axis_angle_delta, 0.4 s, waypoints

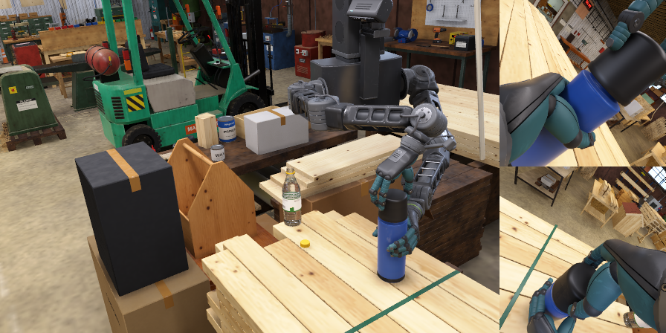R 702 -220 1513, -1 1 -100, 13 -99 -1, 66, tips 14 8 124, 23 90 128, 6 88 125, -10 43 56. L 702 -242 1396, 13 -97 -23, -99 -13 1, 52, tips 15 -17 123, 21 -91 126, 4 -78 125, -12 -84 122. Base. Camera 1625 -766 2090, -90 17 -40, 22 97 -8

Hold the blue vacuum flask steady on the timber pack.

right position: -0.1 -0.1 -0.1; rotation: -0.98 0.18 -0.05 0.8; gripper: 7.5; thumb: 0.0 -0.5 0.0; index: 0.0 0.5 0.0; middle: 0.0 0.5 0.0; ring: 0.0 -0.1 0.1
left position: 0.0 0.0 -0.1; rotation: 0.57 -0.73 0.39 0.2; gripper: 3.8; thumb: -0.1 -2.6 -0.5; index: 0.0 1.1 0.1; middle: 0.0 0.9 -0.2; ring: 0.1 0.3 0.0
base: 0.0 0.0 0.0
